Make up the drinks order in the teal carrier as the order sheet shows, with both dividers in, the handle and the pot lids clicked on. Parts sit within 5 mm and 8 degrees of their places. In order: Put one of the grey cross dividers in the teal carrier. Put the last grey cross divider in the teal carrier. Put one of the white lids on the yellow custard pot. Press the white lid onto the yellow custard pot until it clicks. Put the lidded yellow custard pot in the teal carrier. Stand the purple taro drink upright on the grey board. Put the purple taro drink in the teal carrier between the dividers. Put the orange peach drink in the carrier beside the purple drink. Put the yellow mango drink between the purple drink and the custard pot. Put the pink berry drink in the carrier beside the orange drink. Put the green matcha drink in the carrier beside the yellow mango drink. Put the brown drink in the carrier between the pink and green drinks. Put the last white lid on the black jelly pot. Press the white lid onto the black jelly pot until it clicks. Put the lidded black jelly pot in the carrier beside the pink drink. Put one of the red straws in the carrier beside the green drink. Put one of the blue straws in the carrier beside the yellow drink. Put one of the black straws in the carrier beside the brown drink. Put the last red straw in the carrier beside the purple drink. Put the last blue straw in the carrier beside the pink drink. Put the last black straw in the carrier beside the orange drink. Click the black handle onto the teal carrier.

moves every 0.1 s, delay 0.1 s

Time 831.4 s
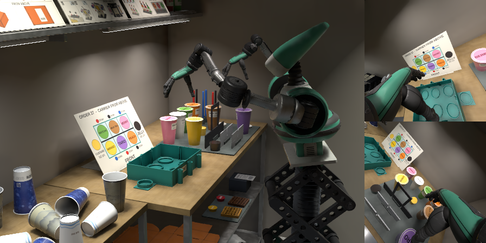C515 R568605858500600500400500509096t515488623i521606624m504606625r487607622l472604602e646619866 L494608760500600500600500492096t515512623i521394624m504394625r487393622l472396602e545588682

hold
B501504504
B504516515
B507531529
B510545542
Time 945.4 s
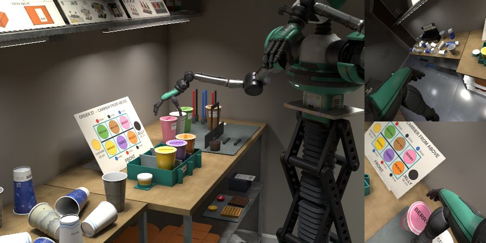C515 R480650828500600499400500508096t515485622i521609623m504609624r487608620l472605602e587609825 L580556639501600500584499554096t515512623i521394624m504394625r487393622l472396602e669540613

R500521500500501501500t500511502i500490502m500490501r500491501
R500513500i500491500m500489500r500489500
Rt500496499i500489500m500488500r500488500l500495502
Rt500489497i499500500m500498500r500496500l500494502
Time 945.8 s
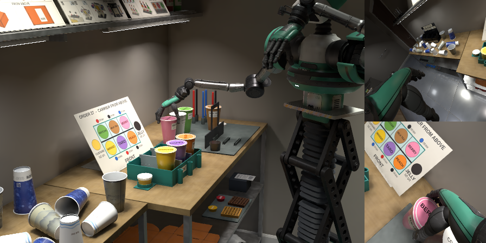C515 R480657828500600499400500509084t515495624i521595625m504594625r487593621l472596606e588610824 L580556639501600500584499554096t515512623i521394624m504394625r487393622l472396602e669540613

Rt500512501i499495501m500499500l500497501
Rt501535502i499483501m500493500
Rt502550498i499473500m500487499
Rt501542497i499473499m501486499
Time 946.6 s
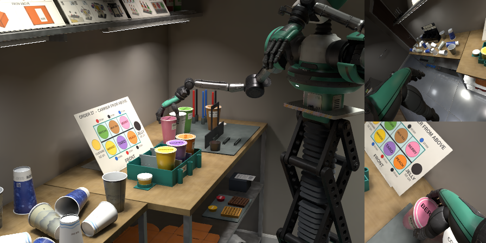C515 R480657828500600500400500509076t516500624i521590625m503592625r487589622l472588609e588610824 L580556639501600500584499554096t515512623i521394624m504394625r487393622l472396602e669540613

R501491499500499500500
R501481495
R499471481500497502500
R499469466500495502500
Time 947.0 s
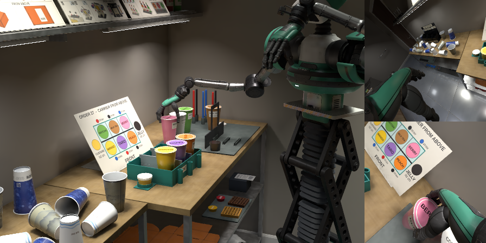C515 R480654828500600499400500508076t516499624i522590625m504591625r488588622l472583609e588610825 L579556639501600500584499554096t515512623i521394624m504394625r487393622l472396602e669540613

R500470455500493503500e499499501
R500474451500492504500
R500480449500492504500
R500483449499492504500
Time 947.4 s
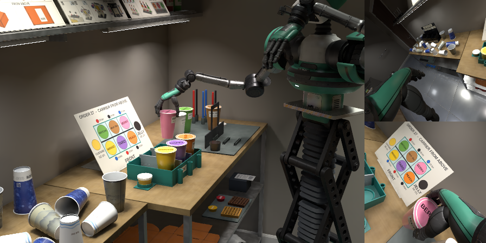C515 R479643811496600500400496499076t516499625i522590625m504591625r488588622l472583609e588610825 L579556639501600500584499554096t515512623i521394624m504394625r487393622l472396602e669540613

R500485449499492502500
R500487449500492499500
R498488448500492497500
R498492448501492496500
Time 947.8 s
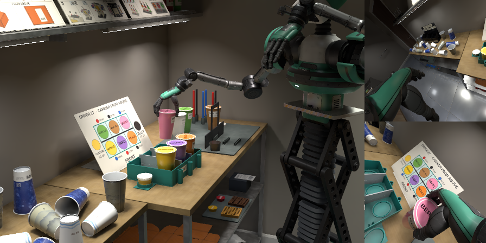C515 R479637789493600499401493488076t516499625i522590625m504591625r488588622l472583609e583610821 L579556639501600500584499554096t515512623i521394624m504394625r487393622l472396602e669540613

R499500451501492496500
R499508456500493497500
R499517466500495498500
R500524477500497499500t501551495
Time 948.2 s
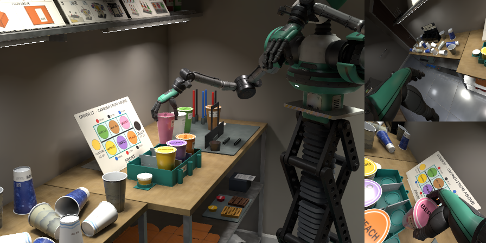C515 R478638769499600500403499477076t516499625i522590625m504591625r488588622l472583609e574610815 L579556639501600500584499554096t515512623i521394624m504394625r487393622l472396602e669540613

R501526489499498500500
R501522496
R501512500
R501503500
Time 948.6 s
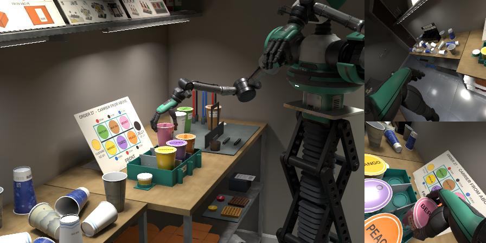C515 R478649762500600499404500473077t516499625i522590625m504591625r488588622l472583609e574613811 L579556639501600500584499554096t515512623i521394624m504394625r487393622l472396602e669540613

hold
R501498500
hold
hold
R500503500
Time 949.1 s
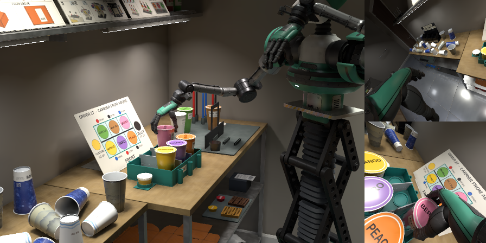C515 R478650762500600499404500474077t516499625i522590625m504591625r488588622l472583609e574613811 L579556639501600500584499554096t515512623i521394624m504394625r487393622l472396602e669540613

R500509500
R500512500t500550495
R500510500
R500510500
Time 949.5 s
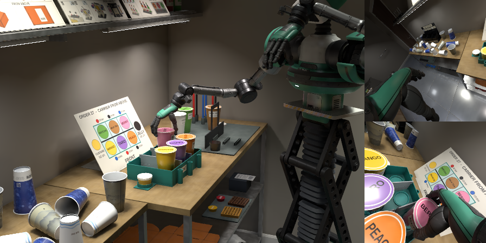C515 R478654762500600499404500473077t516499625i522590625m504591625r488588622l472583609e575614810 L579556639501600500584499554096t515512623i521394624m504394625r487393622l472396602e669540613

R501509500
R501505500
hold
hold
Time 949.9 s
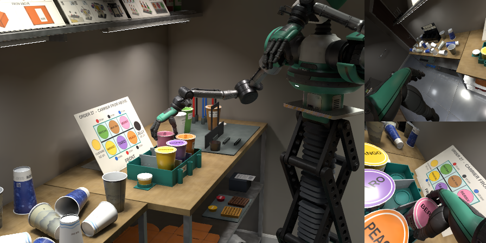C515 R478657762500600499404500473076t515499625i522590625m504591625r488588622l472583609e576614810 L580556639501600500584499554096t515512623i521394624m504394625r487393622l472396602e669540613

hold
Rt500538499i498475498m501483498r500496500
R500499500t500513501i499491500m501494500r500499500
R500498500t500499500i500501500m500501500r500501500l500501500
R500495500m500501500r500501500l500502500
R501485500t500500501i500501500m500502500r500502500l500503500
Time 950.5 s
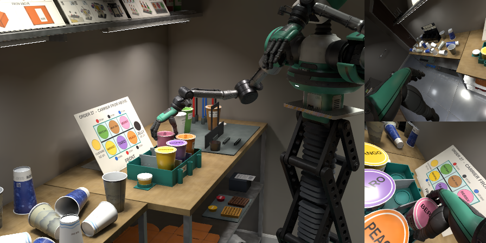C515 R478657762500600499404500473082t515496624i522592625m504593626r487589622l472584609e575614810 L579556639501600500584499554096t515512623i521394624m504394625r487393622l472396602e669540613

R500473501t500500501i500501501m500502500r500503500l500503500
R497457505t500497500i500506500m500506500r500508500l500506500
R493445511t500492497i500514498m500512499r500516500l501511497
R486447523t500486494i499516496m500515497r500519497l501516493
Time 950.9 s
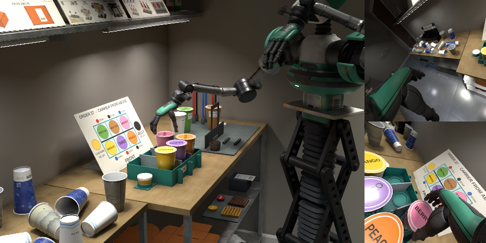C515 R477647763500600499404499474087t515494625i522595625m504597626r487594622l472589609e574612811 L579556639501600500584499554096t515512623i521394624m504394625r487393622l472396602e669540613

R478454536500501500500t500491496r500512497
R472466547t500497498l500508495
R470476554l500504497
R472485559500501500500l499504497
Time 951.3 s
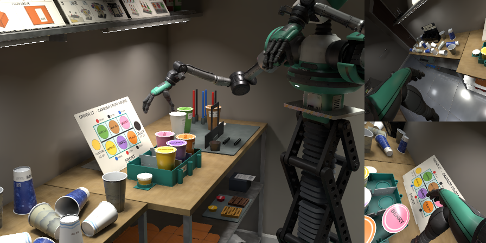C515 R469628777500600499403499474096t515482620i521611622m504611623r487611619l473604602e567604815 L580556639501600500584499554096t515512623i521394624m504394625r487393622l472396602e669540613

R476490561500502500500
R482495563
R487498565
R493501566501502501500l499504497
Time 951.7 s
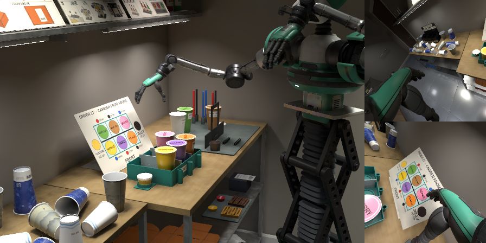C515 R459623802501600498403500476096t515483620i521611622m504611623r487612619l473605602e562596819 L580556639501600500584499554096t515512623i521394624m504394625r487393622l472396602e669540613

R500503566
R508505565501502501500
R516506564l499504497
R524507561501502500500
